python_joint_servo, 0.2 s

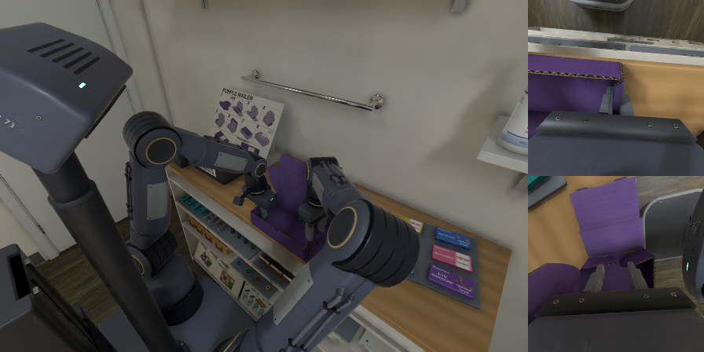R joints -6 29 28 95 -32 73 -40, 437 -76 846, 1 0 -100, -99 10 -1, 42. L joints -66 33 -61 112 10 46 3, 423 134 796, 15 0 -99, -1 100 0, 9. Torso joints 321. Base. Camera -38 -356 1433, 57 59 -58, 70 -71 -3
right.servo_j([-0.105, 0.500, 0.482, 1.654, -0.552, 1.273, -0.690])
right.gripper.move(0.042)
left.servo_j([-1.151, 0.572, -1.071, 1.947, 0.172, 0.805, 0.046])
left.gripper.move(0.009)
torso.move(0.321)
base.move(0.000, 0.000, 0.000)

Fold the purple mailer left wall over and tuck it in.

right.servo_j([-0.100, 0.497, 0.473, 1.688, -0.573, 1.229, -0.679])
right.gripper.move(0.044)
left.servo_j([-1.161, 0.565, -1.075, 1.939, 0.167, 0.827, 0.054])
left.gripper.move(0.017)
torso.move(0.320)
